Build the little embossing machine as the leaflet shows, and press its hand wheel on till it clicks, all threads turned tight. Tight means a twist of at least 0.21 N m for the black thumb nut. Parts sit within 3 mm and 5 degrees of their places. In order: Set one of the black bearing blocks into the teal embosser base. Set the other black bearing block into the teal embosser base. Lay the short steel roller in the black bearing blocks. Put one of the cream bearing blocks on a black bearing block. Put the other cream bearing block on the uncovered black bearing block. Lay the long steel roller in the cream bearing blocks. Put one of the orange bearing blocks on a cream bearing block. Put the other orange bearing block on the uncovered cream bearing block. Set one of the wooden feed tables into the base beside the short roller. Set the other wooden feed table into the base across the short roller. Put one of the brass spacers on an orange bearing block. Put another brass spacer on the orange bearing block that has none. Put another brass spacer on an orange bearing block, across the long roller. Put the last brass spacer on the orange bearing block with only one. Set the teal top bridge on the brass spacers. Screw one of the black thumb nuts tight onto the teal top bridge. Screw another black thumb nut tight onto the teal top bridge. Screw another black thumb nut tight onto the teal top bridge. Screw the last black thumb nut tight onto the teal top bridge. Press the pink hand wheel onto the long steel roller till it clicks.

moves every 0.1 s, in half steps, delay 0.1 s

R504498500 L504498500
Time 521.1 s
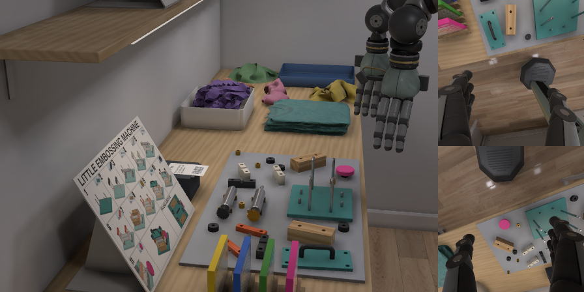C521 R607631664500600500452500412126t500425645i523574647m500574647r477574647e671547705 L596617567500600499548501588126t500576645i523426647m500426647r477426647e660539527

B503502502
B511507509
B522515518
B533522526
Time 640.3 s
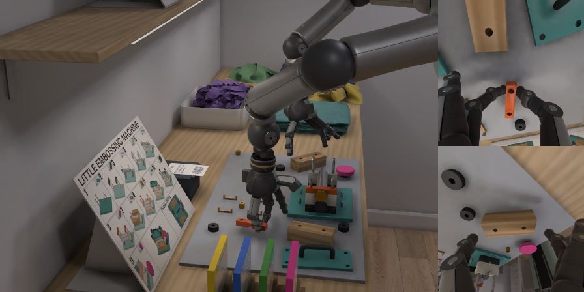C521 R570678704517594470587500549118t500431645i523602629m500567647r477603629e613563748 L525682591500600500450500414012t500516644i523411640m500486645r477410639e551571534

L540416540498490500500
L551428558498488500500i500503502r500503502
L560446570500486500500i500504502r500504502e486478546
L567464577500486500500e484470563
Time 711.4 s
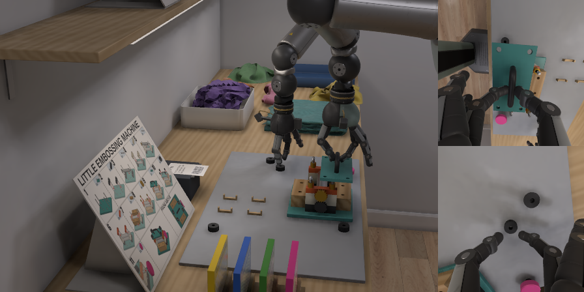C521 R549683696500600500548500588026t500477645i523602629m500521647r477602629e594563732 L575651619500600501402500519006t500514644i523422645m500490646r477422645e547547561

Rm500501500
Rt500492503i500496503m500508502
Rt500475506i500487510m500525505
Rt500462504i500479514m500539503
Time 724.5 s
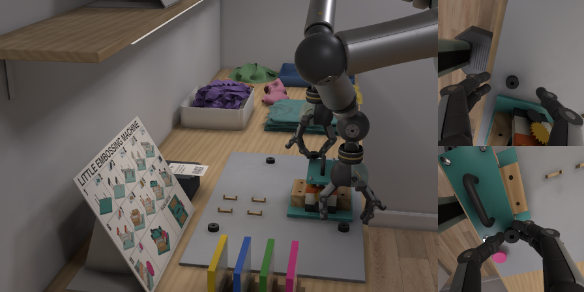C521 R566662651500600500409500541022t500481645i523510644m500520647r477584643e580545709 L578682597500600500400500498077t500553645i523457647m500458647r477401633e549571543

Lt500490500i500512500m500511500
Lt500490500i500505500m500505500
Lt500490500i500505500m500505500
Lt500490500
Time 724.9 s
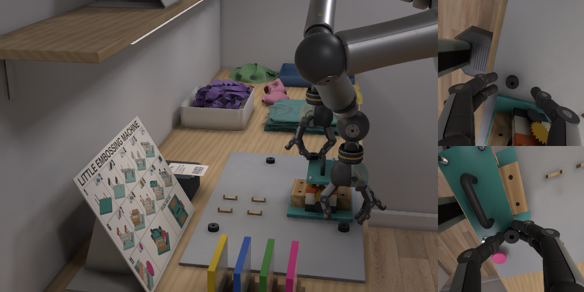C521 R566662651500600500409500541022t500481645i523510644m500520647r477584643e580546709 L578682597500600500400500498056t500543645i523469647m500470647r477401633e549571543

Lt500489500
Lt500497499i500504499m500504499r500497497
R504500499500504500500 Lt500499500i500501500m500500499r500496496
R504500499500540500500 Lt500498500m500499500
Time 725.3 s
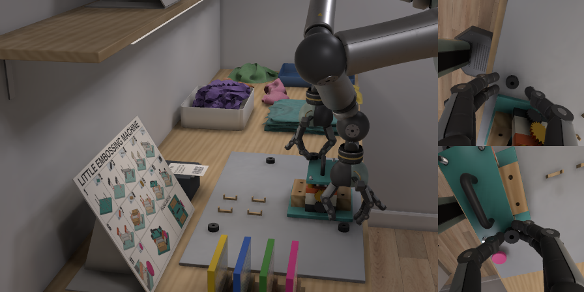C521 R566662651500600500409500541022t500481645i523510644m500520647r477584643e580546709 L578682597500600500400500498043t500533645i523472647m500472647r477401633e549571543

R502498500500586500500 Lt500496500i500502500m500501500r500496496
R502498500500614500500 Lt500490498i500507498m500507499r500499499
R500500500500620502500e503526512 Lt500498500i500499500m500499500r500496496
R500500500500618502500 Lm500498500r500494494
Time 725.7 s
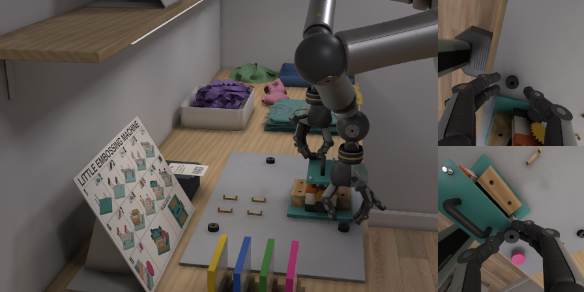C521 R566662651500600500444500583022t500481645i523510644m500520647r477584643e581550711 L578682597500600500400500498038t500530645i523475647m500474646r477402633e549571543

R500498500500618500500 Lt500502501m500496501
R498498500500620500500 Li500498500
R498500500500618502500 Lr500496496
R499500502500618502500e502522508
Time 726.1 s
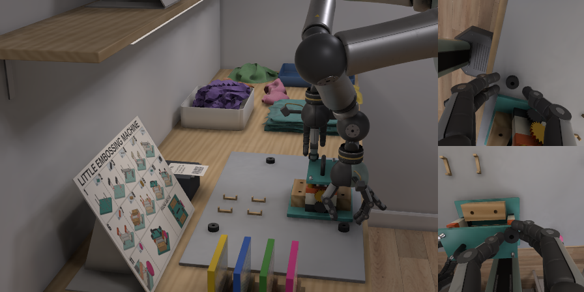C521 R566662651500600500528500596022t500481645i523510644m500520646r477584643e581555714 L578682597500600500400500498039t500530645i523472647m500472647r477401632e549571543

R499498502500618500500
R499500502500618500500
R499500502502618500500t500508498i500499500m500487496r500505497e500508500
R501498504502618500500t500503499m500494499r500502499e497496495 Lr500496496
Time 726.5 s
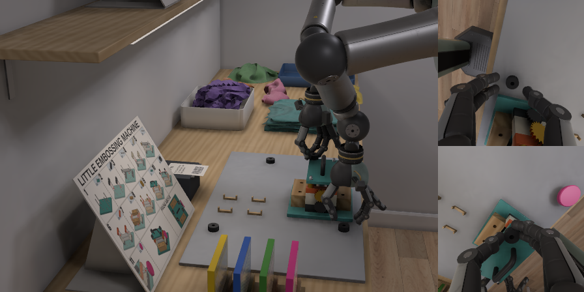C521 R565662651500600500593500538022t500481645i523510644m500520647r477584643e583561716 L578682597500600500400500498040t500530645i523472647m500472647r477402633e549571543

R501498504502616501500t500499500i500501500m500499500r500499500
R501498504500580502500m500500499r500498501
Rt500499500i500502500m500500499
R502500501500506500500t500498500i500502500m500500499r500498502 Lr500496496
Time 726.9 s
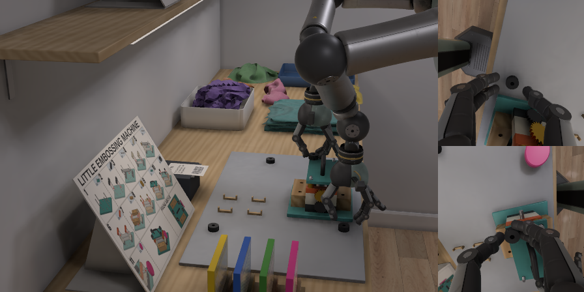C521 R565662652500600500592500462025t500480645i523510644m500522647r477583643e583562717 L578682597500600500400500498040t500530645i523472647m500472647r477402633e549571543

Rt500497500i500505501m500501500r500502499
Rt500495500i500509501m500503500r500507495
R502498500i500510502m500504500r500508495 Lr500494494
Ri500509502m500503500r500512492
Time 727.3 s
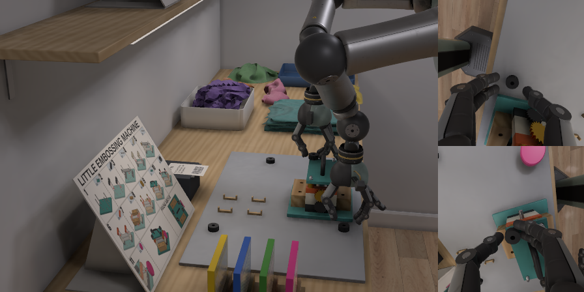C521 R565662652500600500591500459029t500477645i523514645m500524647r477584643e583562717 L578682597500600500400500498040t500530645i523472647m500472647r477402633e549571543

R502498500500496500500m500500499
R504498499500458500500m500498500r500512491e497486495 Lr500496496
R503498497500412500500i500502500
R503498495500390500500r500507494
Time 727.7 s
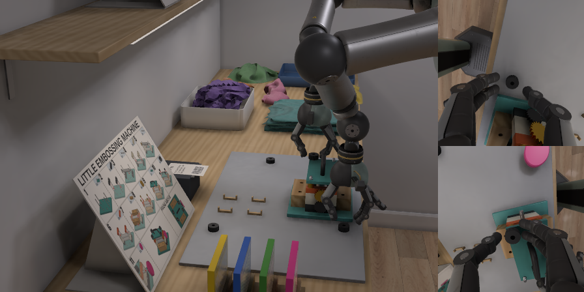C521 R565662652501600500596500472034t500475645i523523646m500526646r477595636e583561716 L578682597500600500400500498040t500530645i523472647m500472647r477401632e549571543

R505498497500384500500i500501500m500499500
R503498497498382500500r500504496e495472487
R504498499498380499500 Lr500496496
R504498499500382500500r500503497
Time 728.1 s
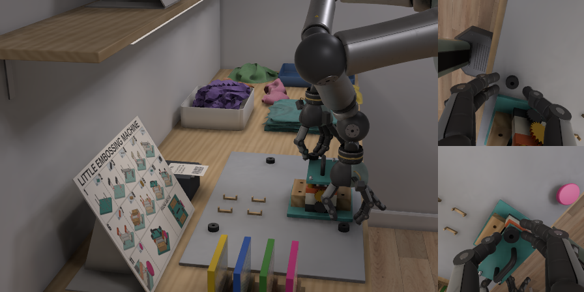C521 R565662651500600500584500555033t500474645i523524646m500525647r477600631e581555714 L578683597500600500400500498040t500530645i523472647m500472647r477402633e549571543

R504498499500382500500r500504496
R504498499500382500500r500504496
R504498501500382500500t500501500m500499500r500503497e497470486 Lr500496496
R505498503500382498500t500505500i500496500m500496500
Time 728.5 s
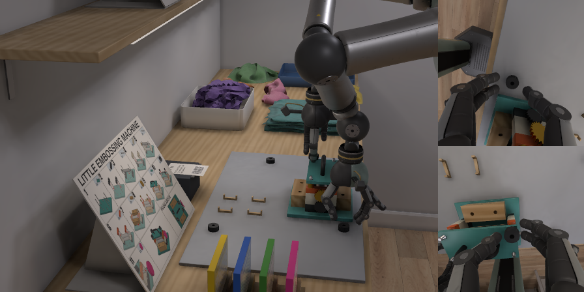C521 R566662651500600501510500600032t500474645i523524646m500525647r477600632e580550711 L578682597500600500400500498040t500530645i523472647m500472647r477402633e549571543

R502498501500382498500m500495500
R504500501498384500500t500505500i500496500m500495500
R504500501498388500500t500505500i500496500m500499500e498474484 Lr500494494
R502498500500462500500i500496500
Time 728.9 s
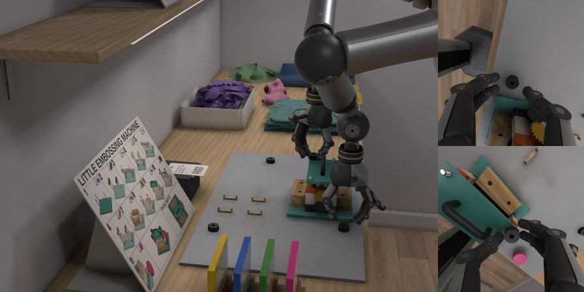C521 R566662651500600500429500570025t500479645i523520646m500522647r477599632e580544708 L578682597500600500400500498040t500530645i523472647m500472647r477402633e549571543

R502498500500554500500t500503499i500498500m500496499r500503497 Lr500496496
R500500500500606500500t500507497i500496498m500491497r500500499 Lr500496496
R500500500500620500500t500510495i500494497m500488496r500497503
R502500500500618502500t500510496r500495504 Lr500496496
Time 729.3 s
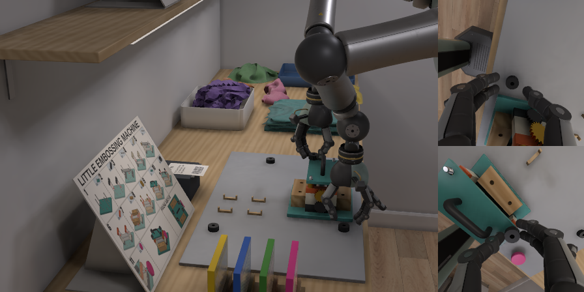C521 R566662651500600500443500582023t500481645i523517646m500522647r477598633e580545709 L578682597500600500400500498040t500530645i523472647m500472647r477402633e549571543

R502500500500616502500t500511496i500495499m500488497r500495504e503526512
R502498500500618500500t500510497r500495503
R502498500500620500500r500496503
R502500501500618500500m500487496r500497502 Lr500496496
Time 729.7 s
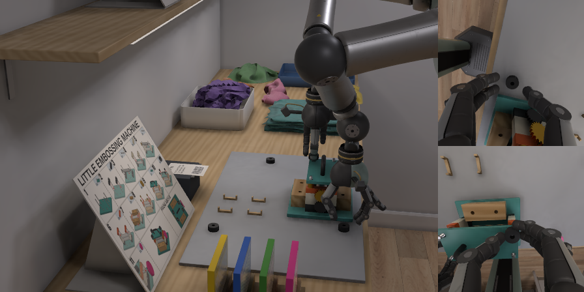C521 R566662651500600500529500596022t500482644i523511644m500522647r477592638e581551712 L578683597500600500400500498040t500530645i523472647m500472647r477402633e549571543

R502500501500616500500e504524507
R502498501500616500500
R502498500500618500500t500509497m500489497
R502500500502620500500t500504499m500495499 Lr500496496
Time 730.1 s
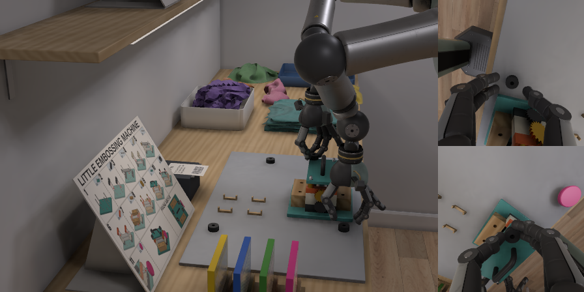C521 R565662651500600500587500549022t500482645i523510644m500522647r477589640e582557714 L578682597500600500400500498040t500530645i523472647m500472647r477402633e549571543

R504498499502610500500t500500499m500501500
R504498499500538500500t500499500i500501500e500502500
R503498497498444500500i500502500m500501500
R503498497500394500500t500499500m500501500 Lr500496496
